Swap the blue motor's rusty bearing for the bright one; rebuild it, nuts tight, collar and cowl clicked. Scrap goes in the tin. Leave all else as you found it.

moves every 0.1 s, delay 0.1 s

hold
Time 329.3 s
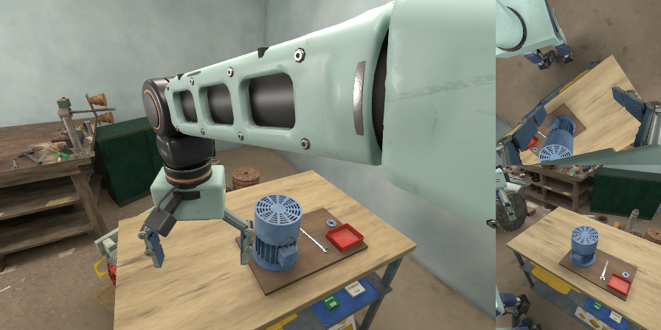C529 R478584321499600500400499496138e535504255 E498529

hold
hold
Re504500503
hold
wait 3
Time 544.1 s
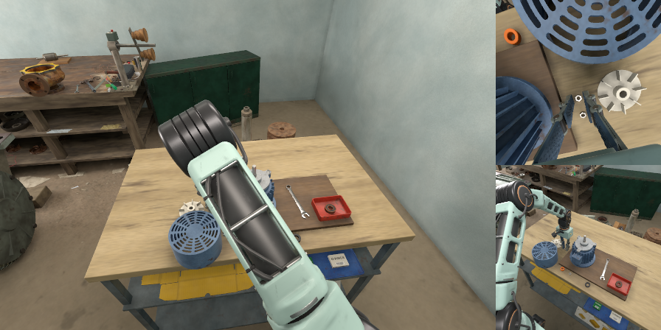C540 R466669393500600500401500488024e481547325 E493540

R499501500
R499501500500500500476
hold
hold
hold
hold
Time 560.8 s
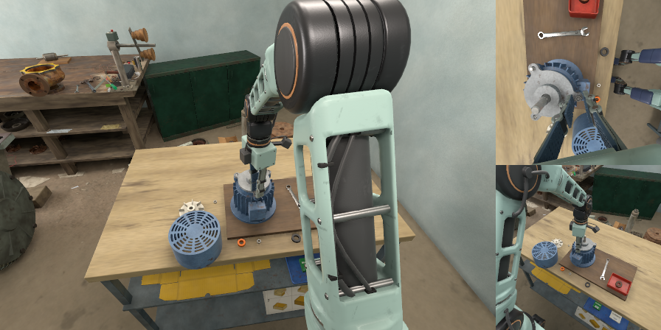C540 R505630381500600500562500422022e519513308 E493540

R499500500500469500500
hold
hold
R500500500500500501478
hold
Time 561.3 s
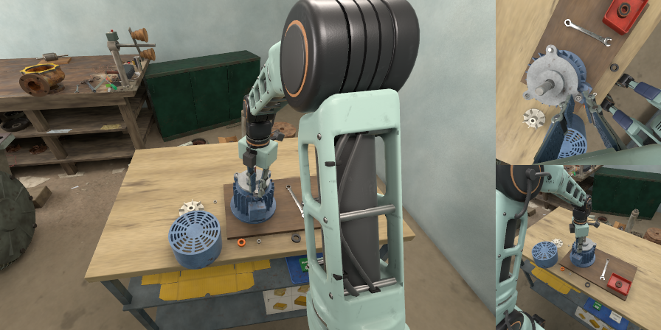C540 R505630380500600500581500442022e520513308 E493540

hold
R500500500
hold
hold
R500500500500504500500
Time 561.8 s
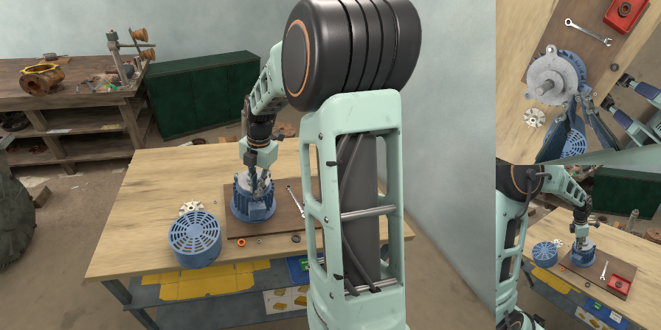C540 R505630380500600500581500442012e520513308 E493540

R500500500500523499500
R500500500500542499500
R500500500500551500500
R501500500500554500500
R501500500500554499500
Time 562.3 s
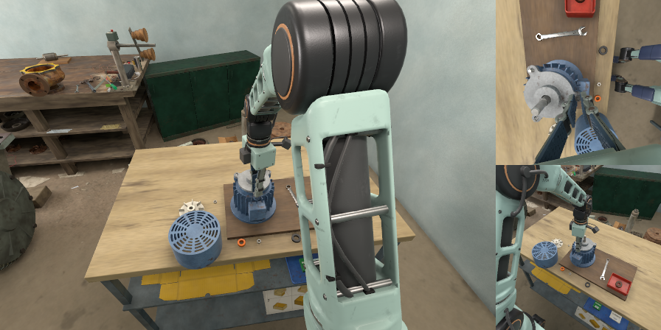C540 R505630381499600500522500403012e516513307 E493540

R501500500500554499500
R501500500500554499500
R501500499500554499500e484502497
R501500499500554499500
R501500499500553499500
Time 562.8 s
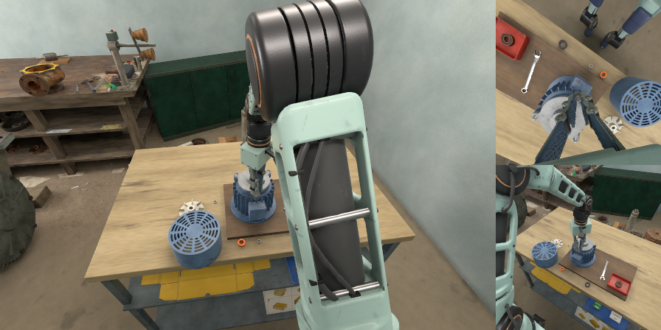C540 R505630381499600500437500422012e511514306 E493540

R501500499500554499500
R501500499500554499500
R501500499500553499500
R501500499500553499500
R500500499500553499500
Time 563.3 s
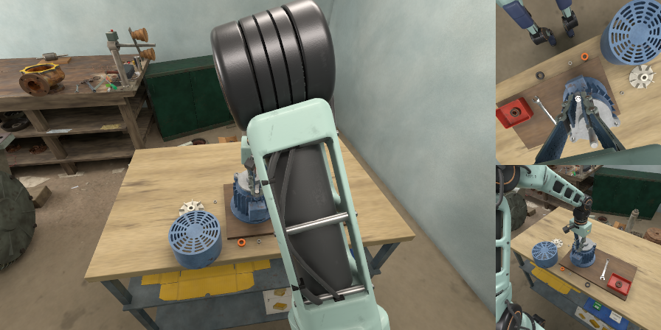C540 R505631381499600500402499522012e503516305 E493540

R500500499500554499500e481506498
R500500499500553499500
R500500499500554499500
R500499499500554499500
R500499499500554499500
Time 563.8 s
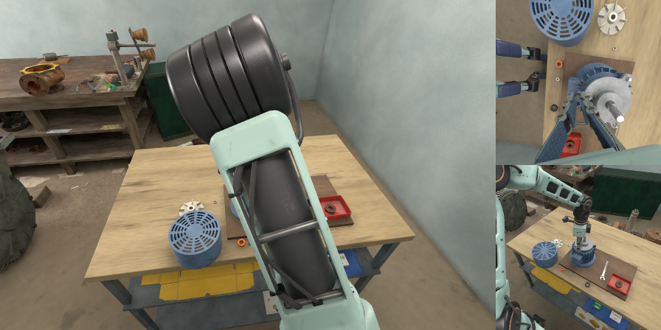C540 R505631380500600500467500594012e494519304 E493540

R500499500501553499500
R500499500501554499500e479511498
R500499500501553499500
R500499500501553499500
R500499500500553499500
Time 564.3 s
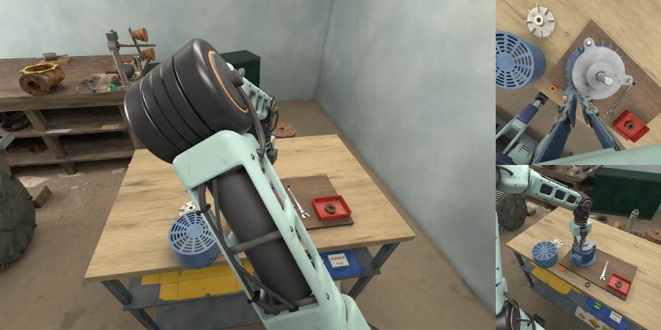C540 R505631380499600500562500579012e484524304 E493540

R500499500500550499500
R500499500501531499500
R500499500501511499500
hold
hold
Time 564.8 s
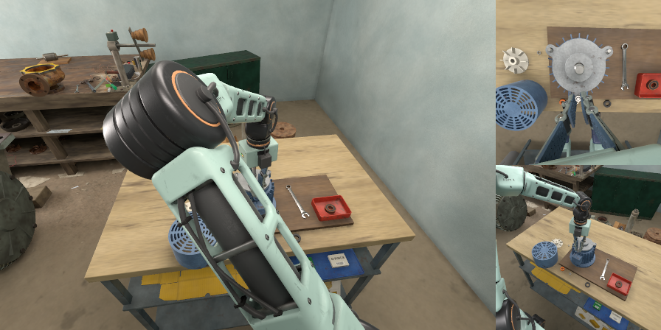C540 R505631380500600500591500541012e479528303 E493540

hold
hold
R501498501
hold
hold
R501498501500500500514
R501498501500500500510
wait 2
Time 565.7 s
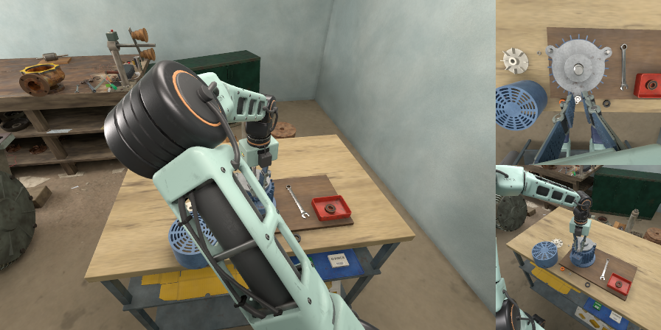C540 R505630381500600500591500541022e479528304 E493540

R500500499500488500500e501499500
R500500499500466500500
R500501500499451500500
R500501500499447500500
R500500500499446501500
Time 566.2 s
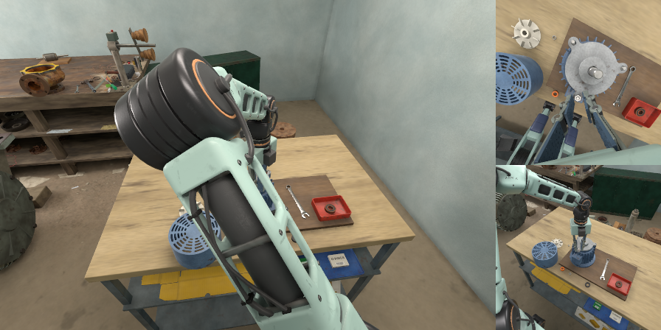C540 R506631381500600500550500587022e485524304 E493540

R499500499499446501500
R500500500500446501500e516491500
R500500500500446500500
R500500500500446500500
R500500500499447501500
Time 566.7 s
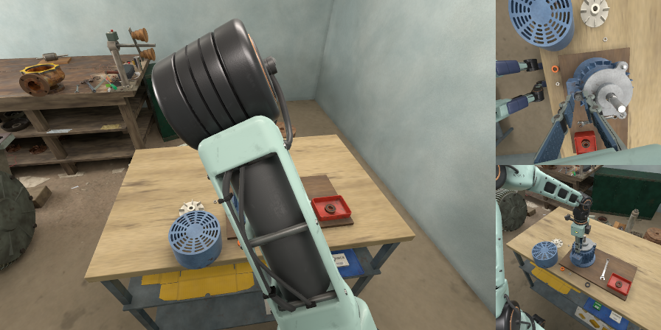C540 R505631381500600500453500588022e495518304 E493540

R500500500499447501500
R500500500500447500500
R500500499500447500500
R500500500499447501500
R500500500499447501500e511497503
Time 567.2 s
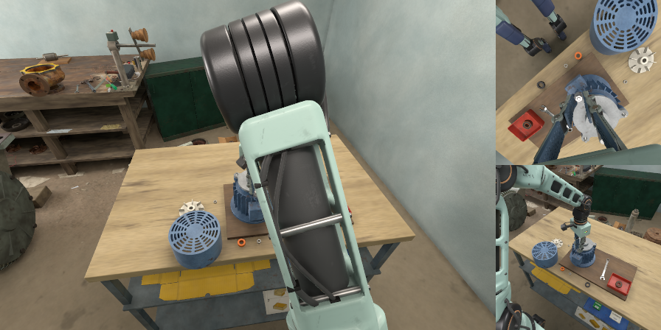C540 R506631381500600500400500507022e504515306 E493540

R499500500500447500500
R499500499500446500500
R500500500499446500500
R501500501499446501500
R500500500499447501500
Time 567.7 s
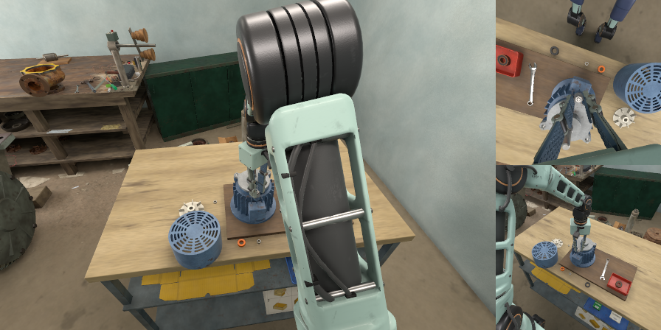C540 R505631380500600500441500420022e511514307 E493540

R500500500500447501500
R499500500500446501500e509499501
R500500500500446500500
R500500500500446500500
R500500500499447500500
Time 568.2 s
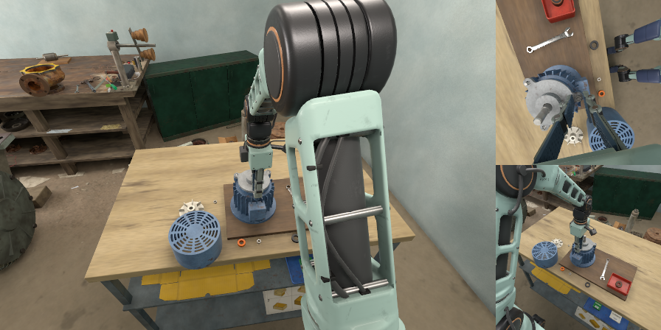C540 R506631381500600500536500407022e517513308 E493540

R500500500499447501500
R500500500500458501500
R500500499500480500500
R499500499500495500500
hold
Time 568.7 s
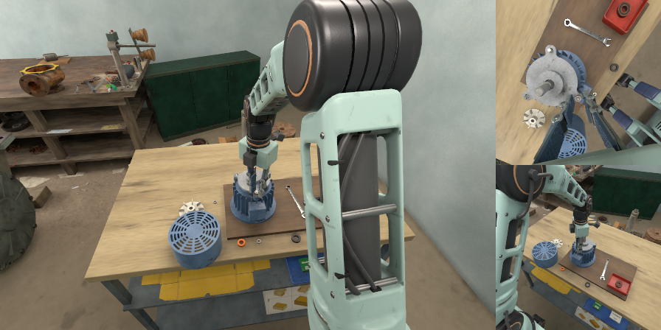C540 R505631380500600500582500442022e521513309 E493540

R501500500500501500478
R501500500500501500500
hold
hold
R500500500
